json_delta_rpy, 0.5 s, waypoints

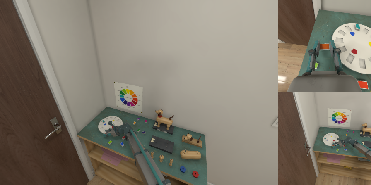R 587 747 65, -11 86 -51, 98 16 7, 30. Base. Camera 38 205 894, 79 34 -51, 39 -92 0

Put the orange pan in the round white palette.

{"arm": {"position": {"x": 77.0, "y": -10.8, "z": 15.6}, "rotation": {"roll": 14.1, "pitch": 0.3, "yaw": -33.0}, "grip": 0.27}, "base": {"forward": -0.1, "left": 0.0, "turn_left": 0.0}}
